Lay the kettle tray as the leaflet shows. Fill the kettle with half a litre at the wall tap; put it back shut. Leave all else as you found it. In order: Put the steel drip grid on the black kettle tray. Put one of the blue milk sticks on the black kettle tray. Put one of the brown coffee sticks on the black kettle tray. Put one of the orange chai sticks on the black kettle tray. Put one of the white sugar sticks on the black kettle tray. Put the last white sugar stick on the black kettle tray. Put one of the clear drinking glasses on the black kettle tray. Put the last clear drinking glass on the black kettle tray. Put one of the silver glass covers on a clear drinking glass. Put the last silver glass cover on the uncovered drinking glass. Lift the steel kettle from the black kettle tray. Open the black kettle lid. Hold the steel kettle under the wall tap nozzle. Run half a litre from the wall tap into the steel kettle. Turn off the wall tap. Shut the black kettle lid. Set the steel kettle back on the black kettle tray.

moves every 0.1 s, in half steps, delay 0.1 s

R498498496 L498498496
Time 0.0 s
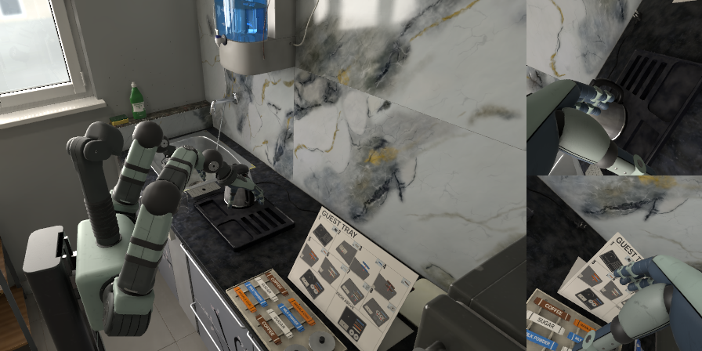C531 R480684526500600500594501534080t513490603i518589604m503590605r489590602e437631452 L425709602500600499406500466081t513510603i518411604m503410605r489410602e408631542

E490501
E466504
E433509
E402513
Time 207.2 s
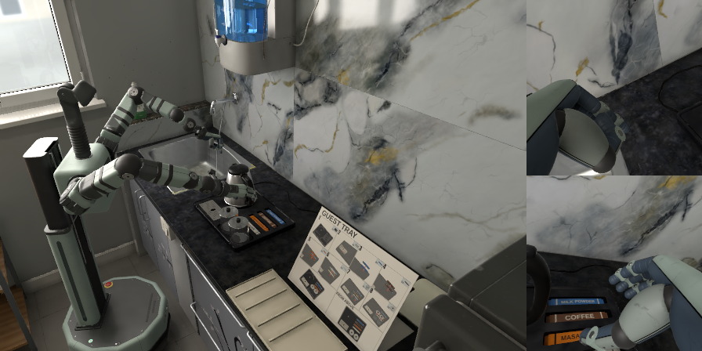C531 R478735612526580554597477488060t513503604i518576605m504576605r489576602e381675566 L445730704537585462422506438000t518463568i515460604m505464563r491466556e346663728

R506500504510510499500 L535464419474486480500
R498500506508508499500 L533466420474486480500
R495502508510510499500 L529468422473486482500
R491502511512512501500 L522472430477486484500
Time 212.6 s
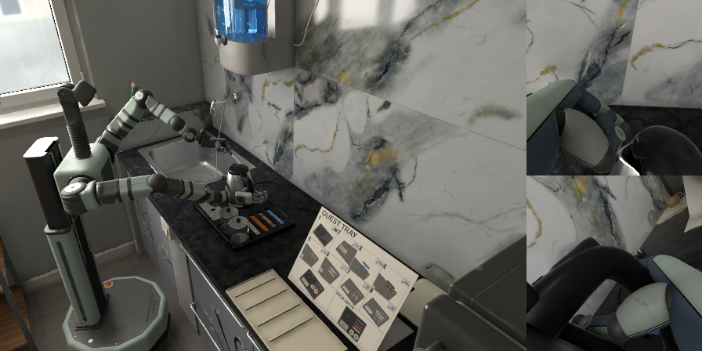C531 R490746645573500569569500427061t527508604i518582606m503582605r489582602e391709596 L457718675563557447436500423000t518463568i515460604m505464563r491466556e357662714

Rt499529499i500481501m499487502r499483501
Rt499527498i500483500m499487501r498488502
Ri500485499m500488500r499489501
Ri500489499m500486499r500488500
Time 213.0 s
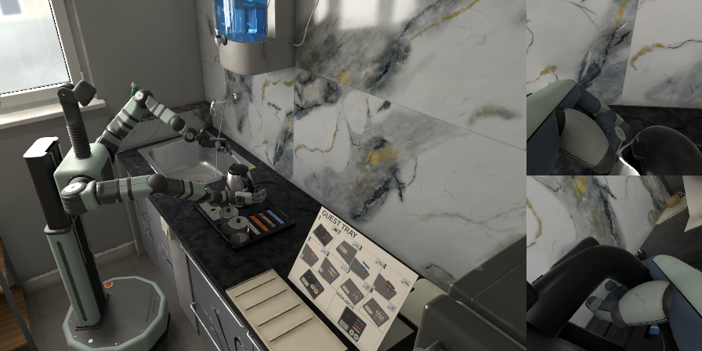C531 R490746645573500569569500427014t526536603i518560606m503564607r488564604e391709596 L457718675563557447436500423000t518463568i515460604m505464563r491466556e357662714

Rm500487498r501487499
Rm500487498r502488498
Rm501487497r501491499
hold
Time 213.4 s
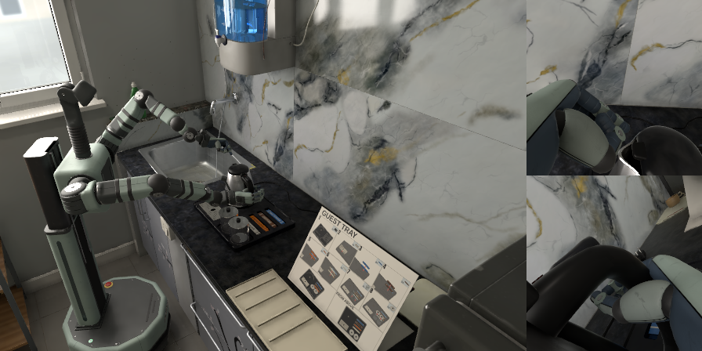C531 R490746645573500569569500427000t526538603i518553605m503545604r489547602e391709596 L457718675563557447436500423000t518463568i515460604m505464563r491466556e357662714

hold
Rm500498499
hold
Rt500508496i500494500m500493494r501492495
Rt500523483i499483493m501486489r502484491
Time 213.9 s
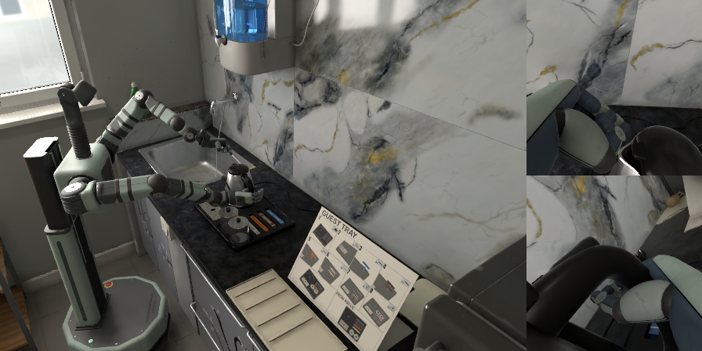C531 R490746645573500569569500427000t526540602i518552606m503541601r489544601e391709596 L457718675563557447436500423000t518463568i515460604m505464563r491466556e357662714

Rt500530474i499483493m501486488r502485490
Rt499530467i499485492m501487487r502486489
Rt496525464i499486492m500492489r502487488
Rt494520463i499487492m500495491r502490488
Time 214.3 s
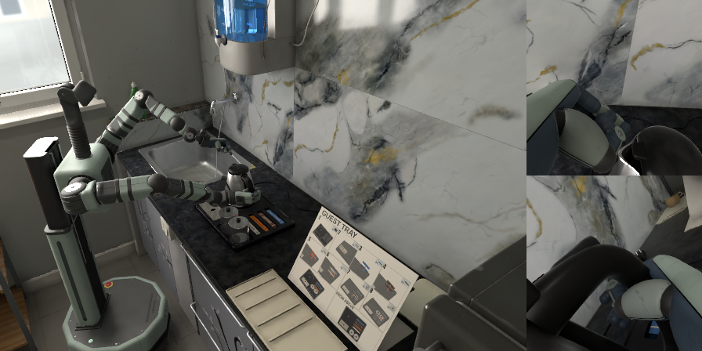C531 R490746645573500569569500427000t526563584i517541600m505523584r493523586e391709596 L457718675563557447436500423000t518463568i515460604m505464563r491466556e357662714

Rt494518465i499488492m500498493r501494490
Ri499488491m500499493r500498493
Ri500488491m500500494r500499494
Ri499488490m500501494r500499494
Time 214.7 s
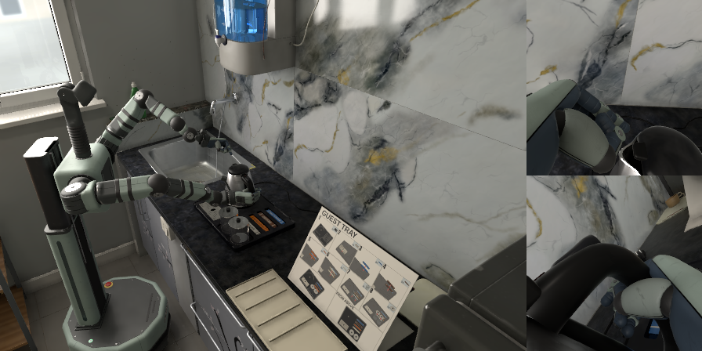C531 R490746645573500568568500427000t524565580i517538597m505522576r493519577e391709596 L457718675563557447436500423000t518463568i515460604m505464563r491466556e357662714

Rt496514470i499488490m500501494r500499494
Ri499488490m500501495r500500494
Ri499489490m500502495r500500494
Ri499489490m500502495r500501494
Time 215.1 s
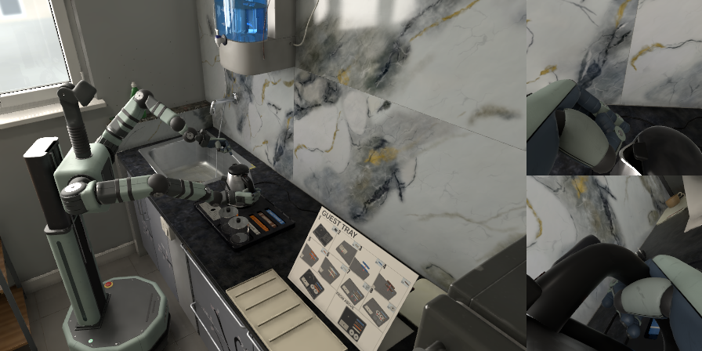C531 R490746645573500568568500427000t524566579i517536592m505523569r493519569e391709596 L457718675563557447436500423000t518463568i515460604m505464563r491466556e357662714

Ri499489489m500502495r500502495
R496496498t497514471i499490489m500502495r500502495
hold
hold
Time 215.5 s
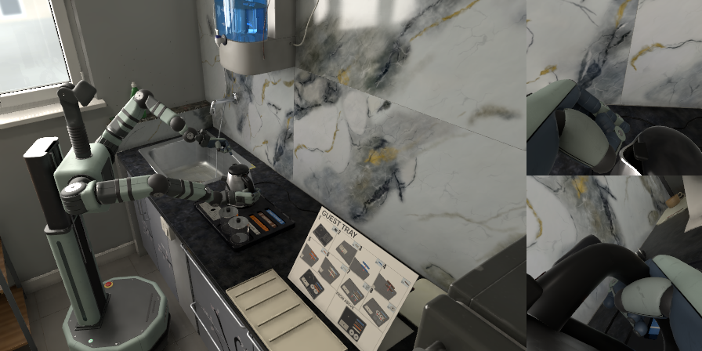C531 R490746645573500569569500427000t524566578i517535588m505526563r493521563e391709596 L457718675563557447436500423000t518463568i515460604m505464563r491466556e357662714

L501520494491502487500
L503540492482504478500e525546532
R498496498t496513472i498490488m500503496 L503546494484502481500e526548526
L501538494491500487500
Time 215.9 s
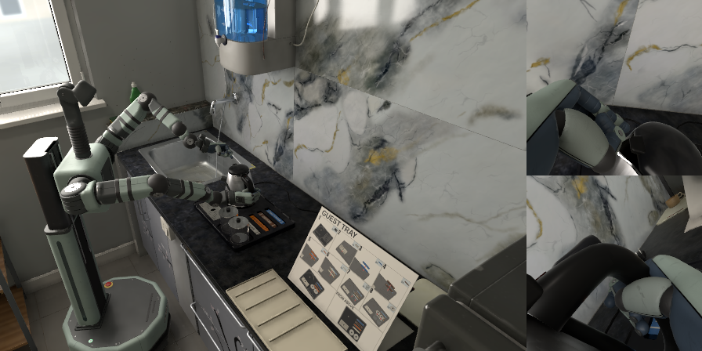C531 R490746645573500568568500427000t524566578i517534587m505528560r493521563e391709596 L458725674568544441435500424000t518463568i515460604m505464563r491466556e360669718

Ri498490488m500503496 L499532492
Ri498491488m500504496 L499526490498500498500
L501520488496500496500
Rt496513473i498491488m500504497 L503512488493500491500
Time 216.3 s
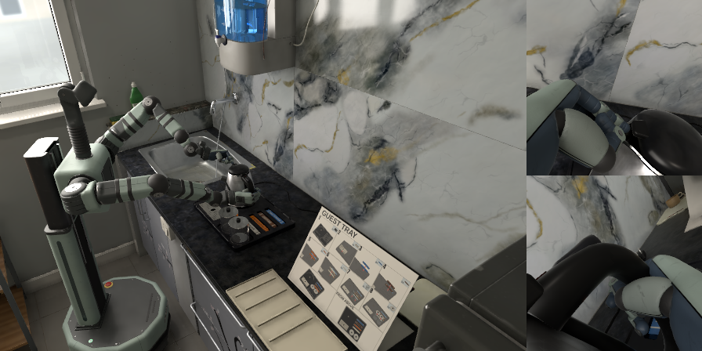C531 R490746645573500569569500427000t526567577i517533582m505531556r493522563e391709596 L459731672570540440435500424000t518463568i515460604m505464563r491466556e364673718

L503506488487500485500
L503502490484500481500
Ri498493488m500503497 L501502492484502479500
Rm499504497 L499504494482502478500
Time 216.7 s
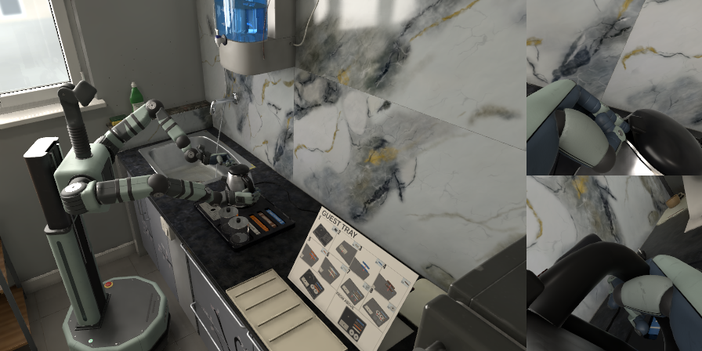C531 R490746645573499569569499427000t527567576i517532578m505532555r493522563e391709596 L460731671574522436435500424000t518463568i515460604m505464563r491466556e366677719

Ri498494488 L499502492480502476500i500499500
Ri499494489 L499500492480500474500
Rt494512475i499495489m500504498 L499498492478500474500i500498501
Ri498495489 L499498490478502474500
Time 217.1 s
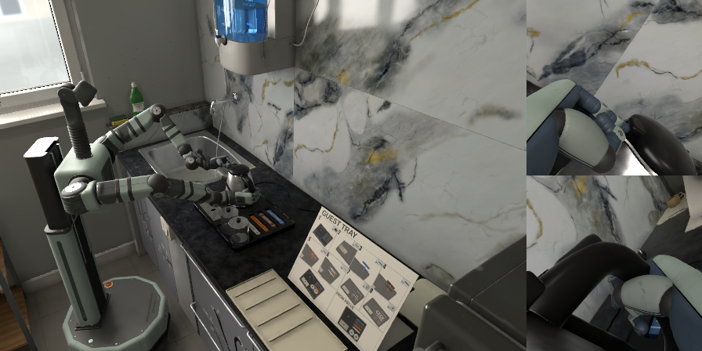C531 R490746645573499569569500427000t527568576i518532575m504533554r493522563e391708596 L460731671576501435435500424000t518463568i515460604m505464563r491466556e371683716

L499496490478502472500
L499496490480502474500
L499486492i500501500
L497476492500502500500
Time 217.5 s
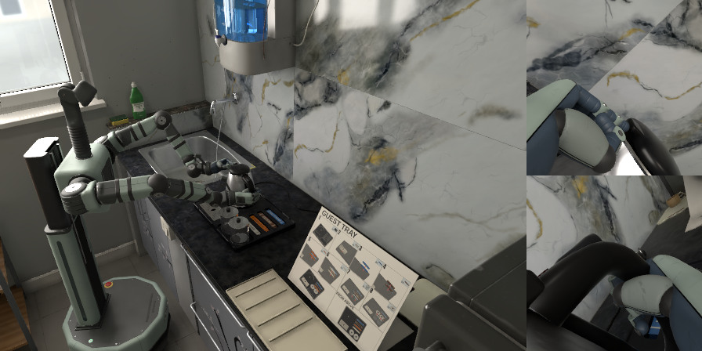C531 R490746645572499569569500428000t527568575i518532572m504533554r493522563e391708596 L460730670575481436435500424000t518463568i514459605m505464563r491466556e376687707

L499466494507500509500
L501458492511500513500
L503450486513500515500
R498496498 L508444481515500515500
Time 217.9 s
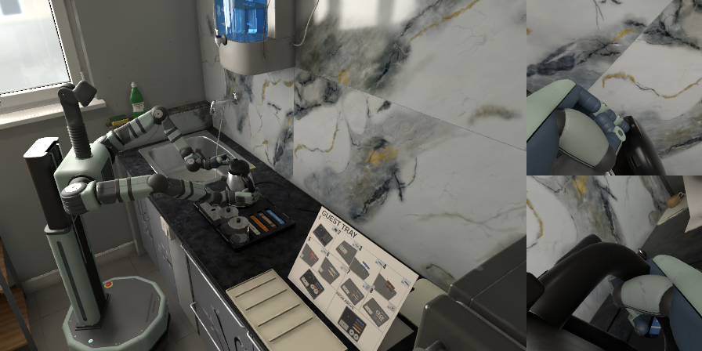C531 R490746645573499569569499427000t527568575i518532572m504533554r493522563e391708596 L461720668576494435435500424000t518463568i514459605m505464563r491466556e370681716

L512444471515500515500
L517446465513500515500
L519454460509498513500
L520462456507498509500
